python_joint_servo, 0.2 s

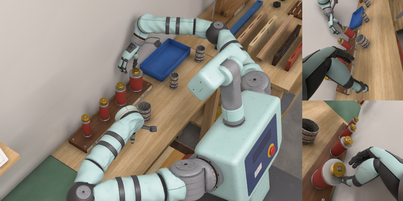R joints 98 61 -76 69 147 -75 -32, 647 -190 129, -1 0 -100, 25 97 0, 34, tips 12 16 105, 18 63 106, 4 63 105. L joints 87 75 -52 140 101 -77 62, 419 102 162, 0 0 -100, -65 76 0, 69, tips 12 2 104, 18 -80 106, 3 -80 106. Torso joints 132. Base. Camera -168 884 1350, 38 -58 -72, -82 -57 3
right.servo_j([1.716, 1.069, -1.329, 1.204, 2.559, -1.313, -0.563])
right.gripper.move(0.034)
right.move_thumb(0.012, 0.016, 0.105)
right.move_index(0.018, 0.063, 0.106)
right.move_middle(0.004, 0.063, 0.105)
left.servo_j([1.518, 1.316, -0.911, 2.442, 1.756, -1.345, 1.078])
left.gripper.move(0.069)
left.move_thumb(0.012, 0.002, 0.104)
left.move_index(0.018, -0.080, 0.106)
left.move_middle(0.003, -0.080, 0.106)
torso.move(0.132)
base.move(0.000, 0.000, 0.000)

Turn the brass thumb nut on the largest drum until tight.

right.servo_j([1.710, 1.165, -1.353, 1.359, 2.543, -1.247, -0.546])
right.gripper.move(0.030)
right.move_thumb(0.012, 0.019, 0.105)
right.move_index(0.018, 0.059, 0.106)
right.move_middle(0.004, 0.060, 0.105)
left.servo_j([1.521, 1.318, -0.910, 2.445, 1.758, -1.347, 1.080])
left.move_middle(0.003, -0.080, 0.105)
